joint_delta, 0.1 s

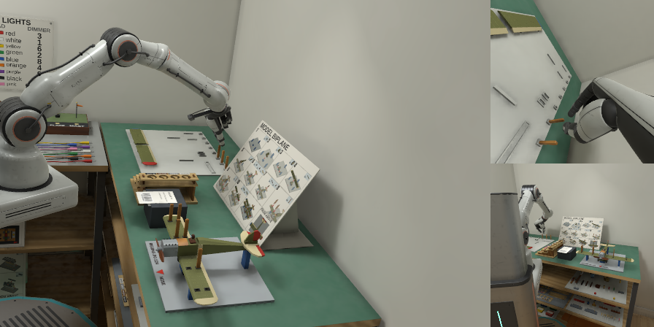R joints 12 47 72 47 44 -131, 867 -45 94, 41 -14 -90, 50 86 9, 4, tips 22 47 177, 22 85 178, 9 62 105, -14 57 94, -31 55 85. Torso joints 485. Base. Camera -599 -1291 793, 74 56 -38, 64 -75 16

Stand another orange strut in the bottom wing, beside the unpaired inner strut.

R500516496512498489499t500500500i500499500m500500500r500500500l500500500 B500500500
